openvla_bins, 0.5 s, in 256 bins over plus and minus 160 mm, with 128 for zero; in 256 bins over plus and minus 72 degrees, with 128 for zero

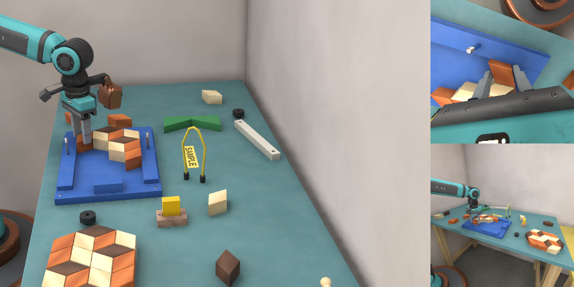R -362 -21 1625, 1 90 44, -63 -34 70, 46. Base. Camera 757, 0 -90 -44

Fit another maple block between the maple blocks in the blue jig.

109 68 198 129 147 137 138 128 128 128
